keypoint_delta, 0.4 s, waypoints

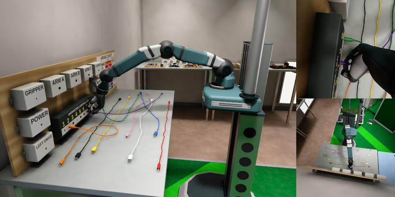R -343 429 1072, -66 60 -46, 30 77 57, 0, tips 15 37 105, 18 58 108, 6 45 63. Base. Camera 491, 0 31 95, 100 1 0

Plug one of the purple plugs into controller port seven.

R502500500500500501500500501t506517490i504483489m500501499 B500500500
